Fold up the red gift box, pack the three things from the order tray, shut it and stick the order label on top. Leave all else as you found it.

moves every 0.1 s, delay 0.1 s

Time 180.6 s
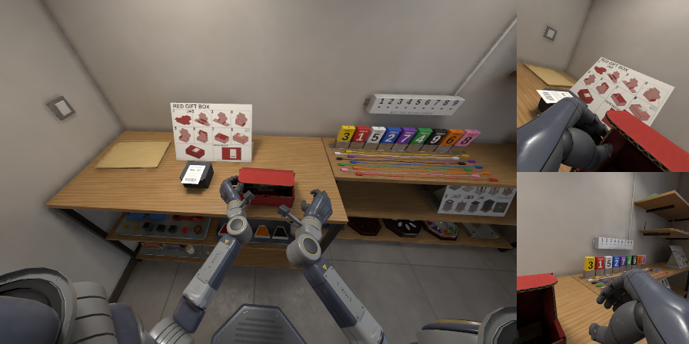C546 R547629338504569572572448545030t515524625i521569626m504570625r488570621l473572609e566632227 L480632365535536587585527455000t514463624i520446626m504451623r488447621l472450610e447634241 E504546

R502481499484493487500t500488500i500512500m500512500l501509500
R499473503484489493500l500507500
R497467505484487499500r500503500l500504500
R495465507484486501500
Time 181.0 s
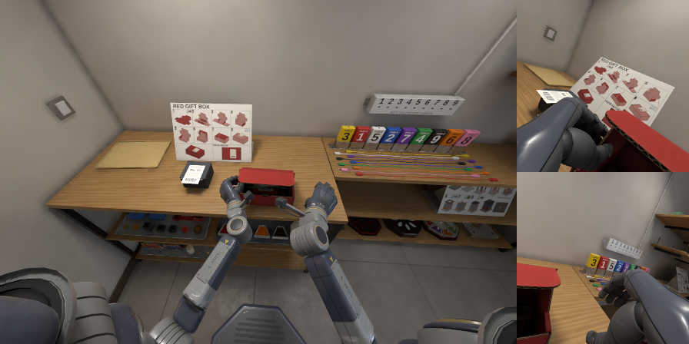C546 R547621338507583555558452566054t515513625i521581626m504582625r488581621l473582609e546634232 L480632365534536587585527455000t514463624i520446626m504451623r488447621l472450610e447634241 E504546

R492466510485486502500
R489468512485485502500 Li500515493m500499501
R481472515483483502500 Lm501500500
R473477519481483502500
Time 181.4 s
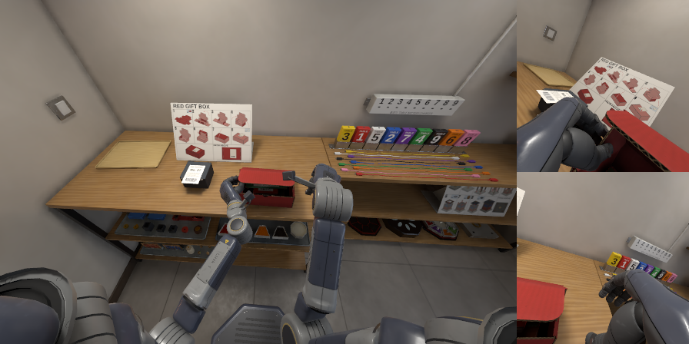C546 R543607342493594533543473586055t515512625i521582626m504582625r488582621l473584609e516621257 L480632365535536587585527455000t514463624i520447626m504450624r488447621l472450610e448634241 E504546

R465484523480483501500
R459490524481483501500
R455495523482485501500
R453499520484487501500
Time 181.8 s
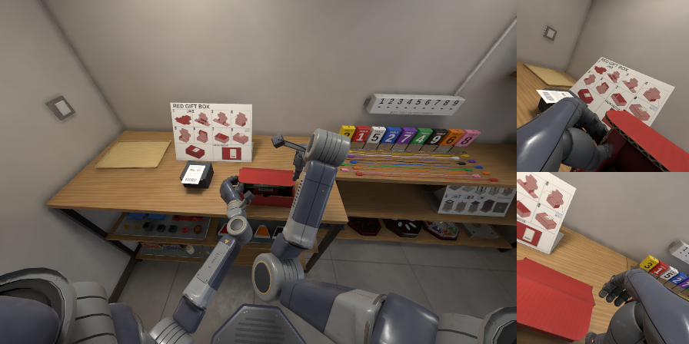C546 R524601353487599497517505598055t515512625i521582626m504582625r488582621l473584609e507602277 L480632365535536587585527455000t514463624i520447625m505450623r488447621l472450610e447634241 E504546

R452507514490492501500
R454513507496496501500e488494494
R471510502
hold
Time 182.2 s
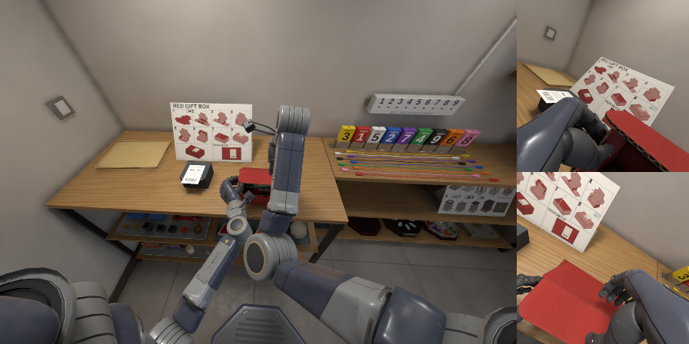C546 R506605357487598486508516598055t515512625i521582626m504582625r488582621l473584609e503597277 L480632364535536587585527455000t514463624i520447625m505450623r488447621l472450610e448634241 E504546

R501500499
hold
hold
hold
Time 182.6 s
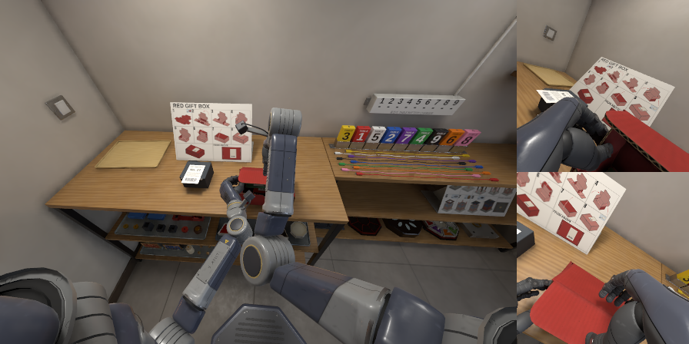C546 R506605357486598486509515599055t515512625i521582626m504582625r488582621l473584609e503597277 L480632365535536587585527455000t514463624i520447625m505450623r488447621l472450610e447634241 E504546

R501499499
hold
R502499499
hold
R501499499
hold
R501505499
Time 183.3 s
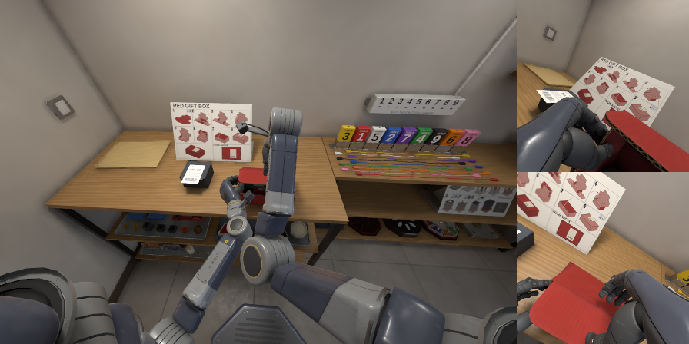C546 R506605357486598486509515599055t515512625i521582626m504582625r488582621l473584609e503597277 L480632365535536587585527455000t514463624i520447625m505450623r488447621l472450610e448634241 E504546

R502515500499501500500
R502520500502501500500
R502518498508501499500
R501514496513500499500
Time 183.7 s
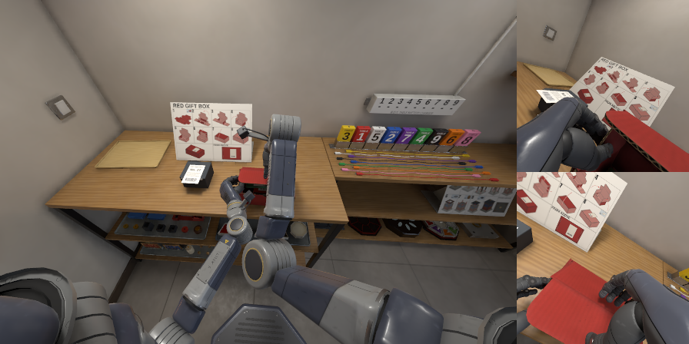C546 R506611357487598489510512599055t515512625i521582626m504582625r488582621l473584609e505603273 L480632364535536587585527455000t514463624i520447625m505450623r488447621l472450610e447634241 E504546

R500511495516500499500
R501509496518500498500
R501508498518500498500
R501508499518500499500
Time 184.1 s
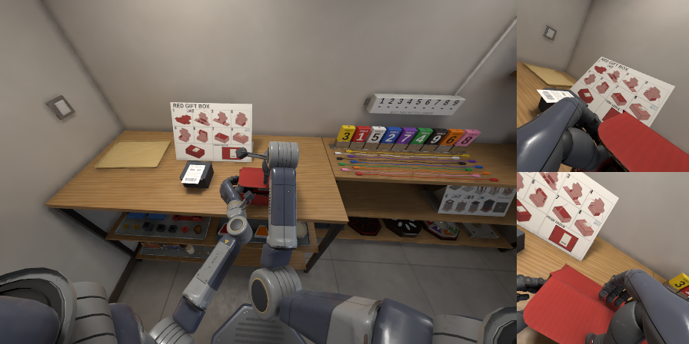C546 R507615357490599513510488599056t515511625i521582626m504582625r488582621l473584609e510616260 L480632365535536587585527455000t514463624i520447625m505450623r488447621l472450610e448634241 E504546

R501508499518500499500
R501506500514500499500t501503500 L502499500t499494498i500507497
R501503500507500499500 L502499501500501500500t501500500i500500501
L502499502t500502500i500499500m500498500r500498500l500498500
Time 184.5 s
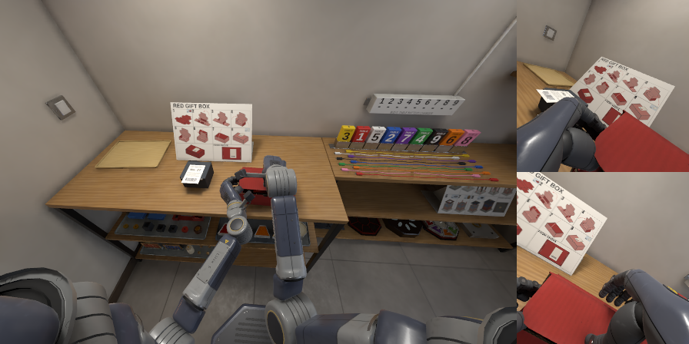C546 R507617358491593534509466594057t515510625i521582626m504582625r488582621l473584609e517623252 L480632365535536587585527455000t514464624i520446626m505450623r488447621l472450610e448634242 E504546

Rt500503500 L502500501500501501500t500503500i500498499m500497500r500497500l500497500
Rt500503499 Lt500504500i500494500m500495500r500495500l500495500
Lt500508500i500490499m500490501r500491500l499489500
Lt501511500i501489500m500488502r500490501l500485500
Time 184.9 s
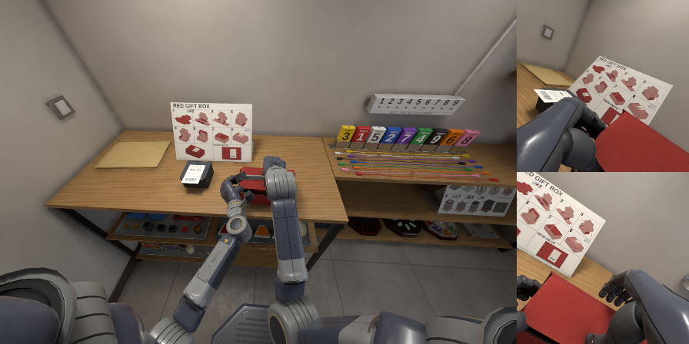C546 R507618358492593535509466594056t515511624i521582626m504582625r488582621l473584609e517623252 L480632365536536586584528453008t514467624i520441626m505446623r488443621l472446610e448634241 E504546

Rt501504500 Lt501510500i501493500m500490502
Lt501507500i501497500m499494501l501493500
Lt501504500i501500500r500498500
hold
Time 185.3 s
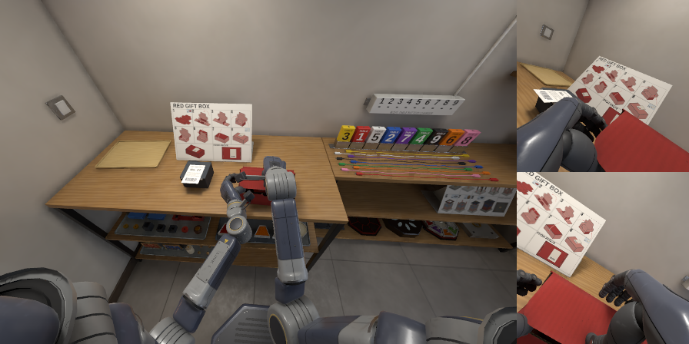C546 R507618358492593535509466594056t515511624i521582626m504582625r488582621l473584609e517623252 L480632365536536586584528453029t515477624i521433626m504435625r488434622l473432610e448634241 E504546

Lt501501500
Rt501504501 L498499492t501510499i500491500m500490500r499490500l500490500
L494499478t501520499i500482500m500485500r500482500l500481500
L487499470t500524499i500476499m500479500r500482501l499479499
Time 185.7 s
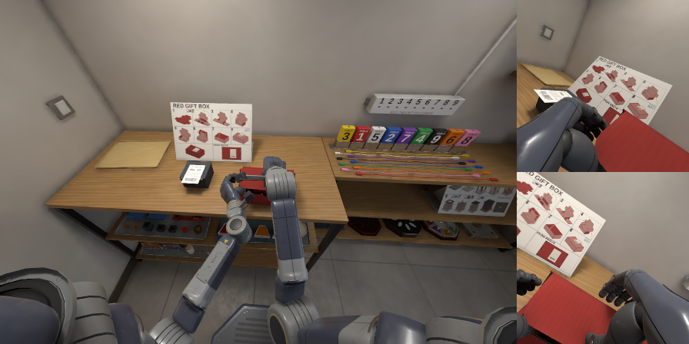C546 R507618358492593535509466594056t515511624i521582626m504582625r488582621l473584609e517623252 L480632363536536586584528453039t516483624i521429626m504429625r488428622l473426610e444634238 E504546

Rt500504500 L477499472t499523500i500474500m500476501r500478500l500480495
L473498479498501503500t499518499i500480499m500477500r500478500l500486494
L475495487495504510500t500508499m500482499l500489495
L480491494493507515500t500503499i500494498r500491499l500493496e486495489
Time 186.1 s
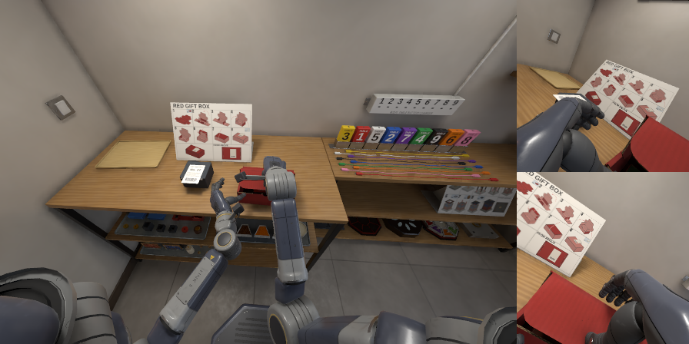C546 R507618358492593535509466594055t515512625i521582626m504582625r488582621l473584609e517623252 L470632352536540585582530451096t515511623i521398625m504400626r488400622l473402605e434631229 E504546

L485489498491508518500r500496499l499495498
L488489499491508519500l500498499
L488490499491508519500
L489490499491508519500
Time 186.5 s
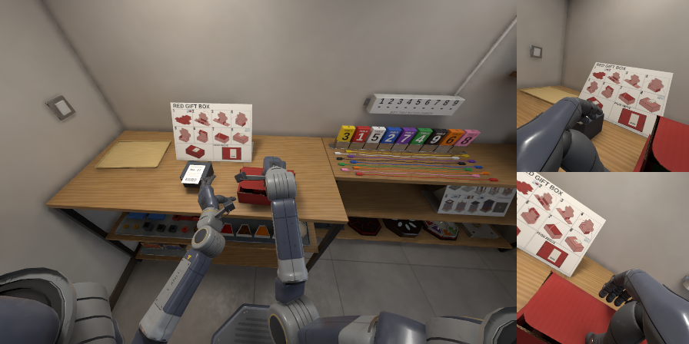C546 R507618358492593535509466594055t515512625i521582626m504582625r488582621l473584609e517623252 L463628351532559574566543438096t515512623i521394624m504394625r488394621l472396602e432631228 E504546

Rt500503499 L489489500491508520500
L490490502491509519500
L493491504490511518500
L497494509490513515500
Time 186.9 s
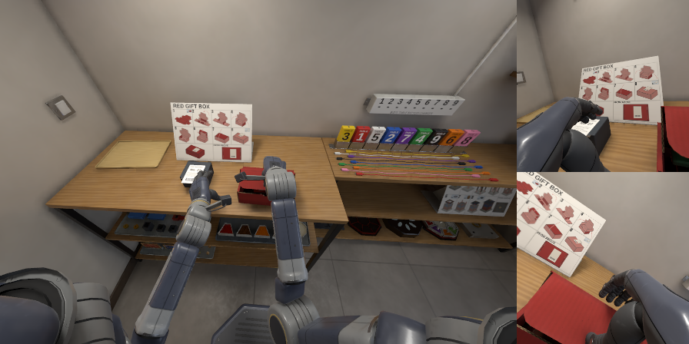C546 R507618358492593535509466594055t515512624i521582626m504582625r488582621l473584609e518623252 L458625352522576561544549424096t515512623i521394624m504394625r488394621l472395602e439633233 E504546

L504498516489516510500
L508500520489518507500
Rt501503500 L511500525488521506500e549490559
L513501530486524505500
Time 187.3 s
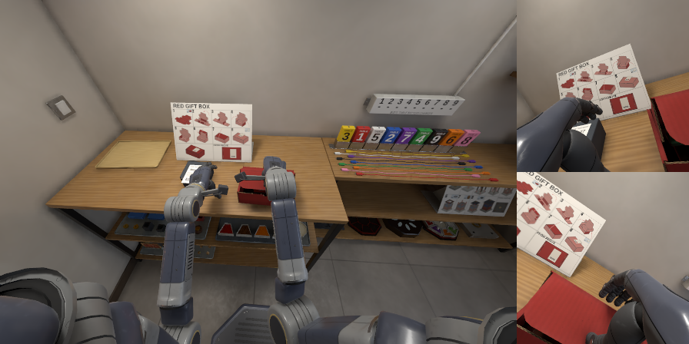C546 R507618358492593535509466594055t515512624i521582626m504582625r488582621l473584609e517623252 L459625358523588542517539409096t515512623i521394624m504394625r488394621l472395602e460632252 E504546

L513500534486525505500
L515500534486525505500
Rt500504501 L515500533485525505500
L515501532485525505500
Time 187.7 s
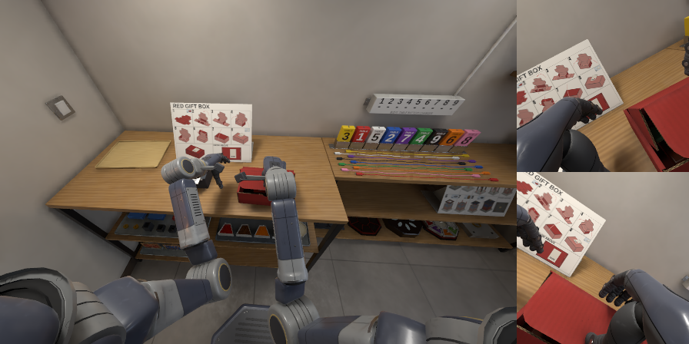C546 R507618358492593535509466594055t515512624i521582626m504582625r488582621l473584609e517623251 L467626373526596507474514405096t515512623i521394624m504394625r488394621l472395602e468618283 E504546

L515503530487523504500
L517507527489522503500
L520513520492519503500
L522521511496515502500
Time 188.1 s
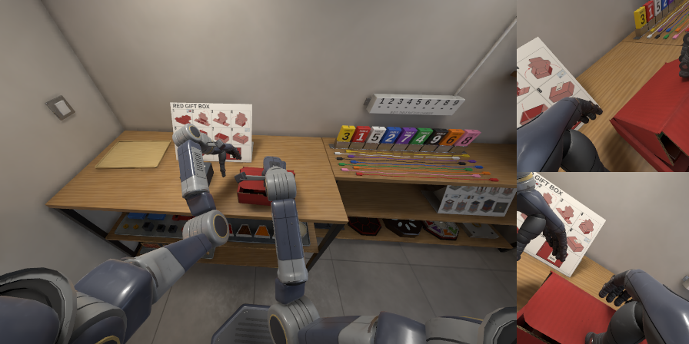C546 R507618357492593535509466594055t515512625i521582626m504582625r488582621l473584609e517623251 L473628383520597484445497416096t515512623i521394624m504394625r488394621l472395602e463601302 E504546

L523527505499511501500
Rt500503499 L521528502501509500500
L516525499501506500500
L508521496501503500500
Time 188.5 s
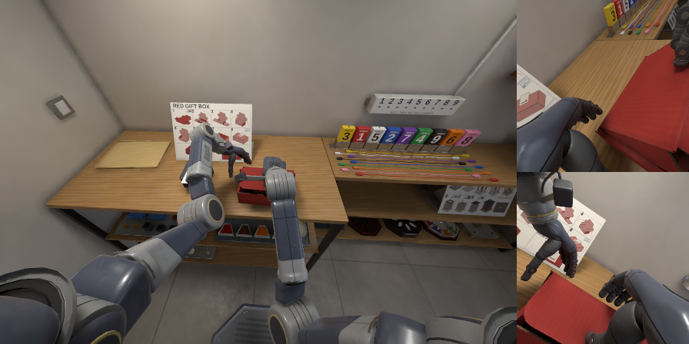C546 R507618357492593535509466594055t515512625i521582626m504582625r488582621l473584609e517623251 L481639386516596478432495427096t515512623i521394624m504394625r488394621l472395602e462599304 E504546

R500503502502500500500 L503514495
R501509505505500500500 L501506497
R501513508505500500500t501504500
R501514510501500500500 Li500501501
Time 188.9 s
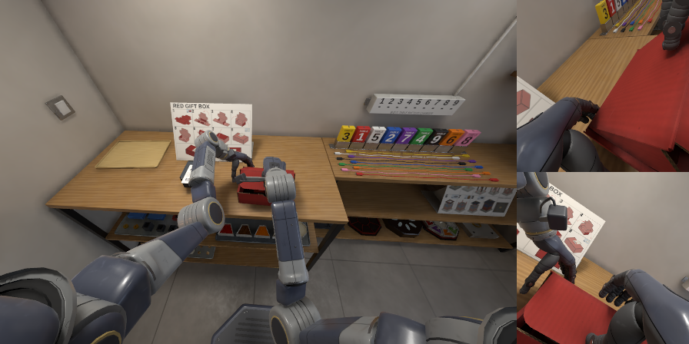C546 R507620359492592538509462592055t515512624i521582626m504582625r488582621l473584609e520625250 L482644385515597479431495428096t515512623i521393623m504394625r488394621l472395602e462600303 E504546

R502514511496500501500e493495508 Li500502501
R502515511493500501500
R501515507494500500500
R500515501496500500500 Li500503501
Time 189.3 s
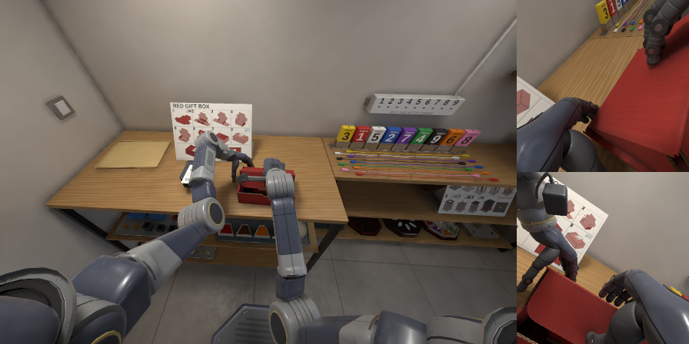C546 R507627363491595531509470595055t515512624i521582626m504582625r488582621l473584609e517623254 L482644385515596479431495428096t515512623i521393624m504394625r488394621l472395602e462600303 E504546

R500515496496500500500
R500515492494500501500 Li500503501
R499513489493500501500t501495500i500509499m500507500r500509500l500505500
R497507489494499500500t500492500i500512499m500509500r500512500l500507499 Li501503501
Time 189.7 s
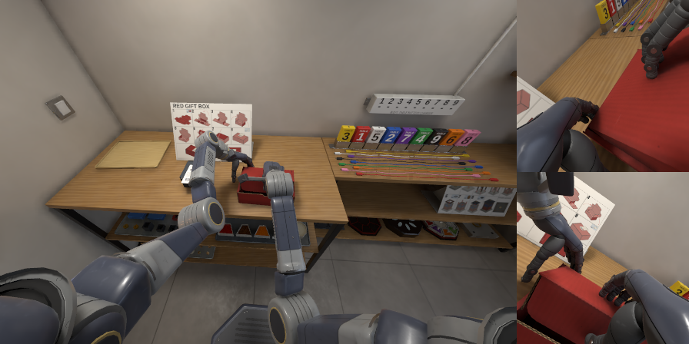C546 R507631361490596526510475596060t515510624i521583626m504586625r488583621l473584609e518623253 L482644385515596479431495428096t515513623i520393624m504394625r488394621l472395602e462600303 E504546

R495502490495498500500t500492500i500511499m500508500r500509500 Li501504501
R493499490495497501500i500503500r500503500l500504498 Li501504501
R495501492492497501500 Li501504501
R498507495487496501500i500497501m500497501r500499500 Li500505501
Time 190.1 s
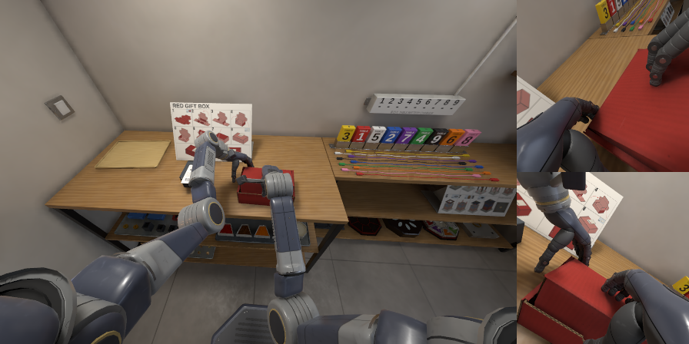C546 R505632357489598518507482598079t515502624i521594625m504598625r488594621l473590609e516622254 L482644384515596479431495428096t515513623i521396624m504394625r488394621l472395602e462600302 E504546

R500512497482496501500m500495501 Li500506502
R500511498481498500500m501494500 Li500508502
R503499495488499501500m501494500 L496491500i500508502
R508482491501498502500m501494500 L489477503
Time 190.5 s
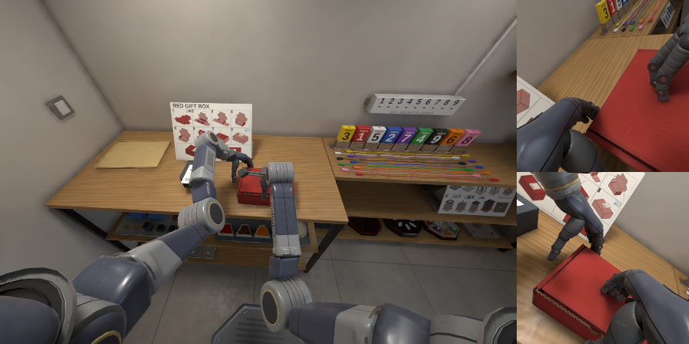C546 R504636355488599494503507600077t515501624i521592626m504594625r488593621l473590609e512616262 L482644384515596479431495428096t515512623i521400626m504394625r488394621l472395602e462600302 E504546

R512469488510498502500m500498500e501505491 L484467503500499500500i500505501
R512465487513498502500e502506489 L482465500501498499500i500499500
R510473490510498502500m499501500 L478471492504495498500i500491498
R505488496 L475480482507490498500i500489497
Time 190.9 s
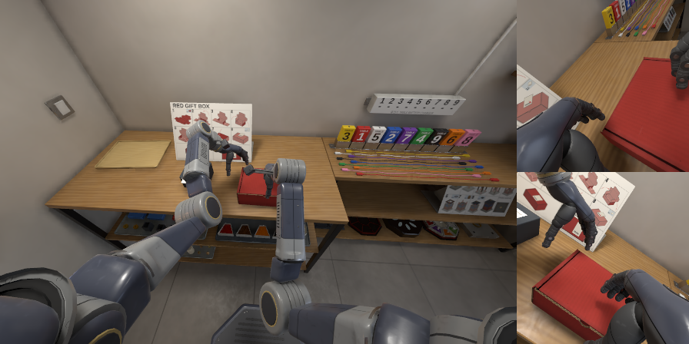C546 R509624351485599507500493600075t515501624i521591626m504591625r488593621l473590609e514619258 L475631386517597480433497426096t515512623i521404627m504394625r488394621l472395602e460599304 E504546

R501498499501500500500m500501500 L473487474508487497500i500492498e509530475
L470488468509484496500
L467488462510482495500
L465489459511482495500
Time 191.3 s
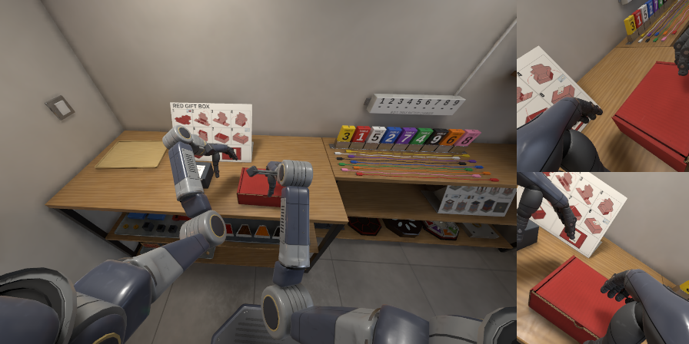C546 R509623351485598509500491600075t515501624i521591626m504592625r488593621l473590609e514619257 L462625375524597498450511414096t515512623i521394624m504394625r488394621l472395602e463614290 E504546

L465489459511482496500
L466489460511481495500
L466489461512481495500
L466490461512481495500e496521457
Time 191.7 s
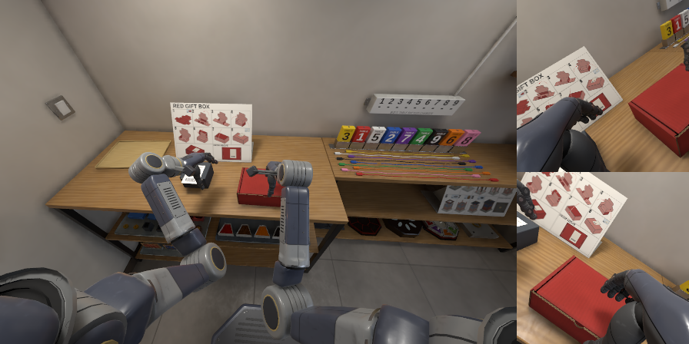C546 R509623351485598509499491600075t515501624i521591626m504592625r488593621l473590609e514619258 L447620359528593523478530407096t515512623i521394624m504394625r488394621l472395602e462626273 E504546

L468490462511482495500e494518456
R501499499 L479492475507489497500e493510471
hold
hold
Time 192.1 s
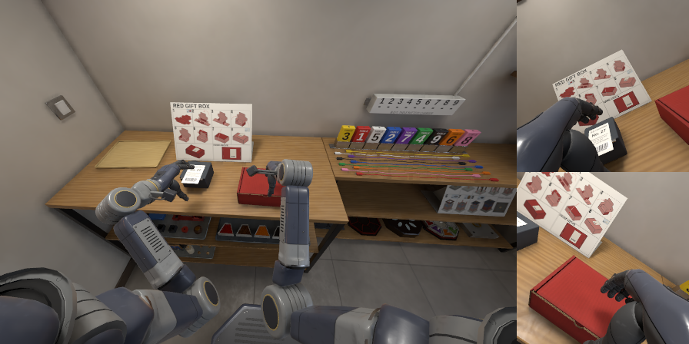C546 R509622351485598509499491600075t515501624i521591626m504592625r488593621l473590609e514619259 L435616348527587541499543410096t515512623i521394624m504394625r488394621l472395602e460630260 E504546

hold
L501500499
hold
hold
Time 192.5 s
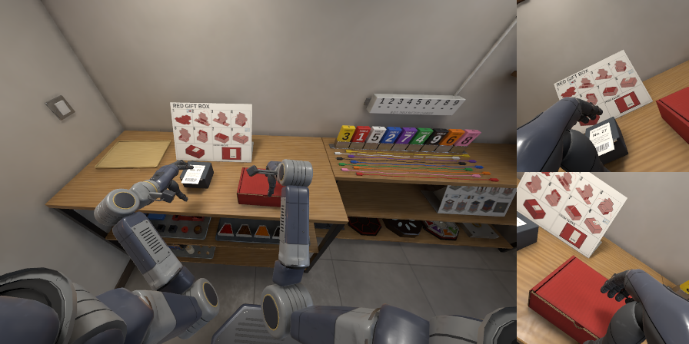C546 R509622351485598509500491600075t515501624i521591626m504592625r488593621l473590609e514619258 L435616348527587540499542409096t515512623i521394624m504394625r488394621l472395602e460630260 E504546

hold
hold
hold
hold
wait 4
